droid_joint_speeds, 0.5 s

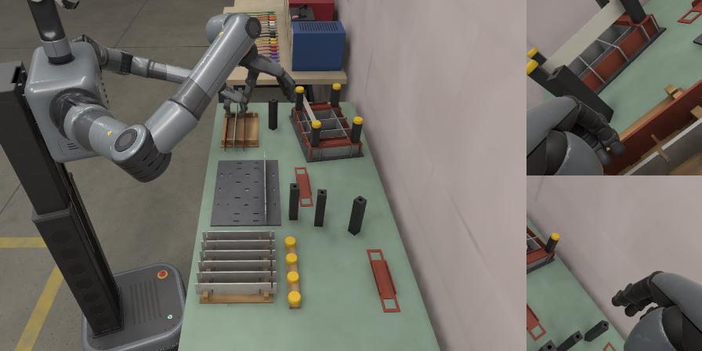R joints 66 85 -32 101 -97 86 -148, 551 -253 516, 0 0 -100, 100 0 0, 96, tips 17 -13 122, 29 106 123, 6 107 125, -18 107 121. L joints 21 59 -36 87 59 -39 4, 616 369 85, 1 0 -100, -95 32 -1, 30, tips 17 -24 124, 26 -70 125, 6 -70 125, -15 -70 121. Torso joints 786. Base. Camera 239 -1153 1044, 24 73 -64, 95 -32 -1

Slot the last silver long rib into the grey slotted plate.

[0.00, 0.00, 0.00, 0.00, 0.00, 0.00, 0.00, 0.00, 0.000, 0.000, 0.000, 0.000, 0.000, 0.000, 0.000, 0.000, 0.000, 0.000, 0.000, 0.000, 0.01, -0.09, -0.05, -0.12, -0.02, 0.05, -0.05, 0.89, 0.000, -0.021, 0.000, 0.000, 0.019, 0.000, 0.000, 0.021, 0.000, 0.001, 0.019, 0.000, 0.000, 0.000, 0.000, 0.000]
